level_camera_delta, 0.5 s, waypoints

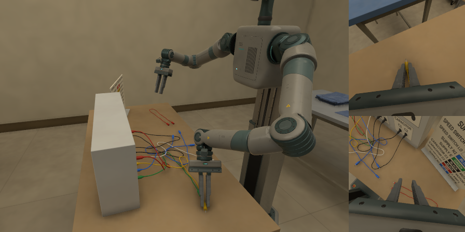R -104 401 1358, -23 94 -26, -74 0 67, 34. L 128 629 595, -1 81 -58, -100 0 1, 11. Base. Camera 646, 0 40 92, 100 -1 0

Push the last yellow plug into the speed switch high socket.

R500500500 L500476500500500500489 B500500500
